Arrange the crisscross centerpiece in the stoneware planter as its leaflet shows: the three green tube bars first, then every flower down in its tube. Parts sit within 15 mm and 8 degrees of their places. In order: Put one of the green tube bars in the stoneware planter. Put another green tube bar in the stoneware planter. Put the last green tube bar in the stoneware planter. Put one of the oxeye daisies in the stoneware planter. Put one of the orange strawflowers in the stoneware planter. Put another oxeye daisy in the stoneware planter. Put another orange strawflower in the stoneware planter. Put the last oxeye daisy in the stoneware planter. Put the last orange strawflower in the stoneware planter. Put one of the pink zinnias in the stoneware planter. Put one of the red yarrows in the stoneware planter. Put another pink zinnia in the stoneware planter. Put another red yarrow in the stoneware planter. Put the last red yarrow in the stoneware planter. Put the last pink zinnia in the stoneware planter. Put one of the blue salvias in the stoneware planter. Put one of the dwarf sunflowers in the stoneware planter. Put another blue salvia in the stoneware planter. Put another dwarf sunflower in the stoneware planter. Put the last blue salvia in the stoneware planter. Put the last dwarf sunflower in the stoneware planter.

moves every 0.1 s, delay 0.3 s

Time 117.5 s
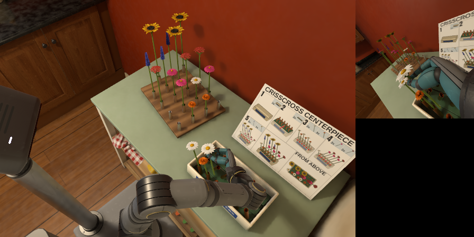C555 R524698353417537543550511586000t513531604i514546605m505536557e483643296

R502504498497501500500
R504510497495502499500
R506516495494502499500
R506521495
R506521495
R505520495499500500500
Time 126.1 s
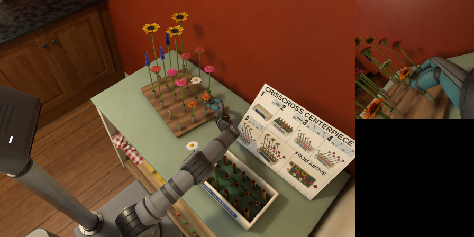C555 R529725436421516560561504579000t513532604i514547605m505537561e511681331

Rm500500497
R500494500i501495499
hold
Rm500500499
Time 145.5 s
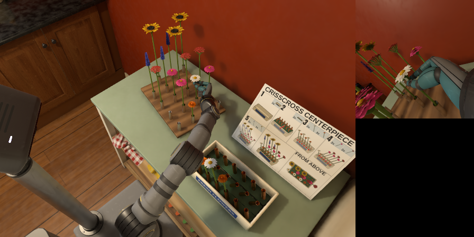C555 R517712454433517573574502567000t513529605i514543605m505536559e502674336

R499479501
R498466503
R498461503
R499464501
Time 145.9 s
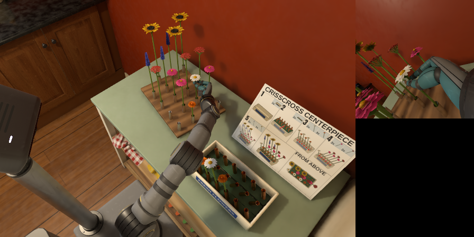C555 R517710454433517573574502567000t513529605i514543605m505536558e502673336

R500471496
R504481483500499500500
R508487469499498499500i500497499
R513491453499496498500
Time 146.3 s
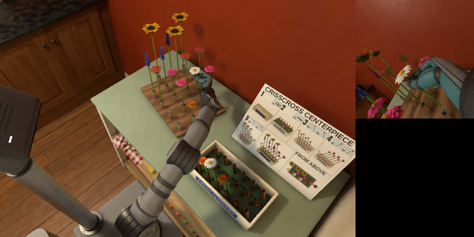C555 R516700455433517573574502567000t513529605i514543605m505536558e500669335

R516493441498495497500
R518495433498495497500
R519496430497495497500
R519497429497495497500
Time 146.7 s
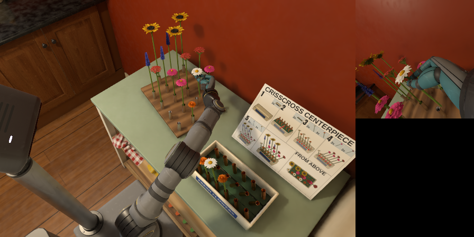C555 R518695448433518572573502568000t512530605i514543605m505536558e499663329

R519498429497494497500
R519498429497494497500
R519499429498494497500
R519499429498495497500
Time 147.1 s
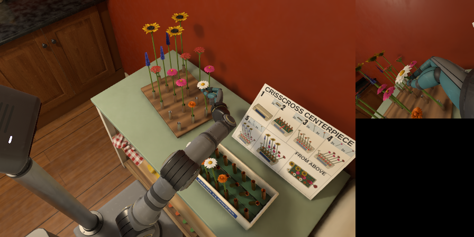C555 R524694427430522568570501572000t512530605i514543606m505536558e497654318

R518500429498495497500
R518500429497496497500
R517500429497496497500
R517501429497497497500
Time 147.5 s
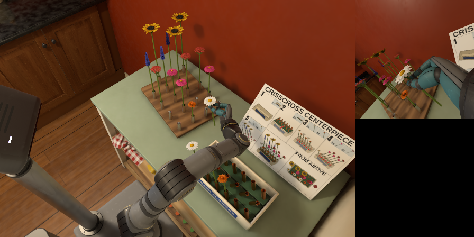C555 R530694402427527563566500575000t512530605i514544606m505536558e494649309

R516501429498498497500
R514503428498499497500
R512503428498501497500
R510505427498503497500
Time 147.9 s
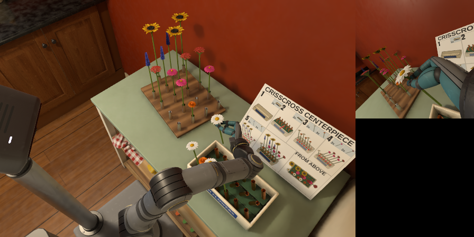C555 R535694380426531560563500577000t512530605i514544606m505536558e491647302

R508507428498506498500
R506510429498508498500
R505513432498510498500
R504515443498508498500
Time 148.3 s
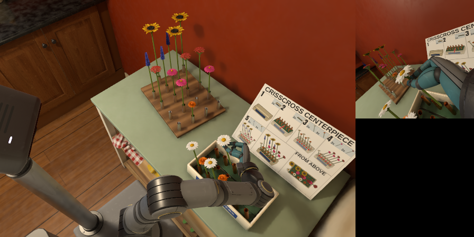C555 R539695357429535561565500576000t512530605i514544606m505536558e489645297

R503515457498506498500
R502511475499503499500
hold
hold
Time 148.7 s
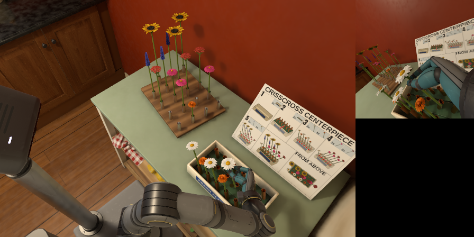C555 R541699337436537567572500569000t512530605i514544606m505536558e486644292

R501501499
hold
hold
hold
hold
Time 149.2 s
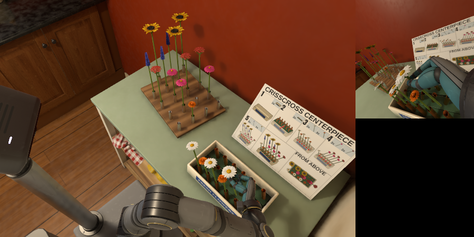C555 R541702333438538568574499568000t512530605i514544606m505536558e487644291

R501500501
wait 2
R502503501497502502500
R503505501495503503500
R504507501494504505500
R504508501494503505500
R504511499
R504514498
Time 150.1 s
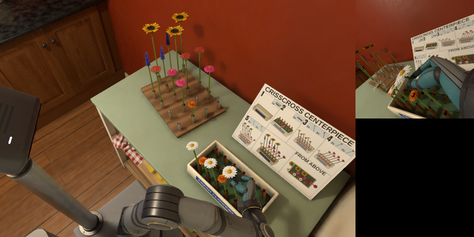C555 R542702333438539568575502567000t512530605i514544606m505536558e487644291

R505516496
R505517495
R506520495
R506522494
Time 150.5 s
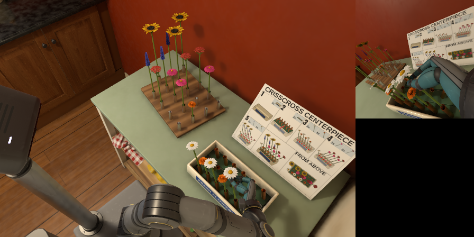C555 R543706333438540568576509564000t512530605i514544606m505536558e488645291

R506523494499500500500
R506521494
R504515496
hold
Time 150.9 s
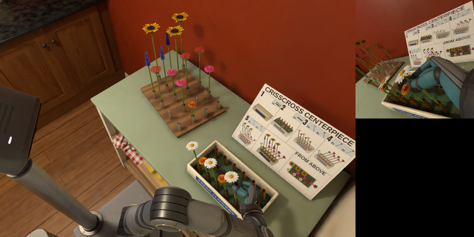C555 R544711331438540568576509564000t512530605i514544606m505536558e492647290

hold
hold
hold
Rt501504499i500498499
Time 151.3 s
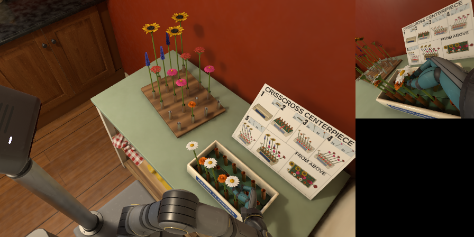C555 R546717329438540567576509564000t512530605i514544606m505536558e496649289

Rt501500500i500501500
Rt500499500
Rt500499500i500502501
Rt500499500i499504501
Rt500498499i499505500
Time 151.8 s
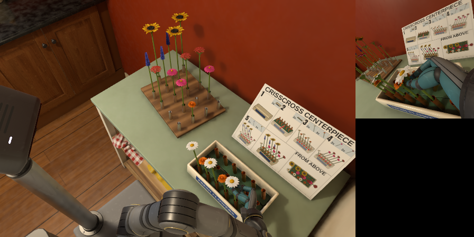C555 R546717329438540568576509564000t513529605i514544606m505536558e496649289

Rt500494499i499510499m500500502
Rt500496499i499508499m500500503
Rt500499500
Ri500502500m500500502
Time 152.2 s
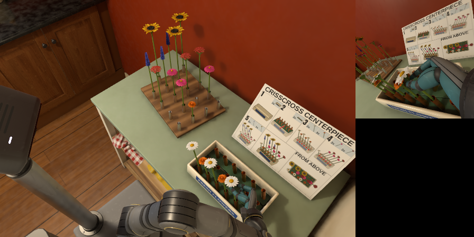C555 R546717329438540568576509564002t512527605i513547606m505536558e496649289

R504499497m500500502
R509495491
R517491482t501498500i500502500
R525486474
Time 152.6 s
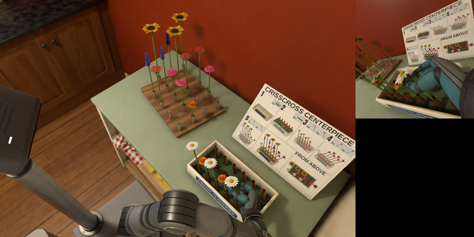C555 R546717329438540568576509564008t512524605i513554605m506536561e496649289

R529483474501499500500t500498500
R528483484501498501500
R522484504502497502500
R516485528502497503500
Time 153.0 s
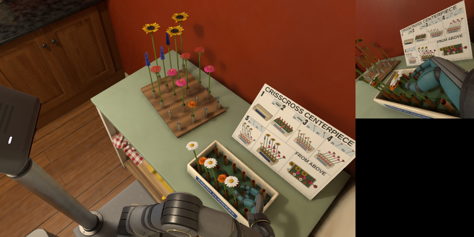C555 R551714324438540567576509564010t513523605i513556605m506536562e498650288

R509486549503496504500
R503489564503496504500
R497492572503495504500
R492495575503495503500
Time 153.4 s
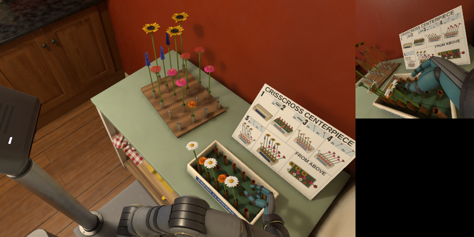C555 R558710323436538566574509567011t513522605i513556605m506536562e502654287

R488499576503494503500
R484503576503493503500
R481507575503492504500
R478510573503491504500
